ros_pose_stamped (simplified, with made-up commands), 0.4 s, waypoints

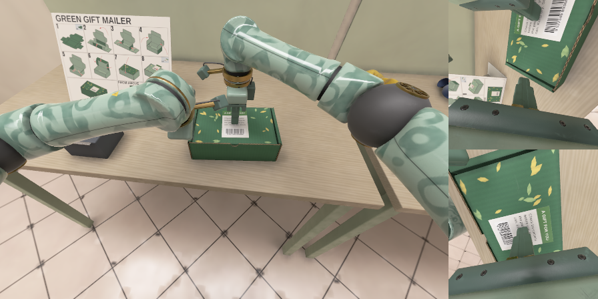R 625 -17 871, 1 0 -100, 100 0 1, 0. L 585 103 902, 67 2 -74, -74 2 -67, 0. Base. Camera 208 2 1226, 65 2 -76, 3 -100 0
right_pose: {position: {x: 0.6249, y: -0.0169, z: 0.8707}, orientation: {x: 0.709, y: 0.705, z: 0.004, w: 0.005}}
right_gripper: {position: 0.0000}
left_pose: {position: {x: 0.5845, y: 0.1032, z: 0.9019}, orientation: {x: -0.655, y: 0.664, z: -0.247, w: 0.263}}
left_gripper: {position: 0.0000}
base: {forward: 0.0000, left: 0.0000, turn_left: 0.000}

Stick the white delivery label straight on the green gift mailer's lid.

right_pose: {position: {x: 0.6242, y: -0.0173, z: 0.8625}, orientation: {x: 0.709, y: 0.705, z: 0.002, w: 0.003}}
left_pose: {position: {x: 0.6129, y: 0.1366, z: 0.8982}, orientation: {x: -0.670, y: 0.680, z: -0.203, w: 0.218}}
left_gripper: {position: 0.0001}
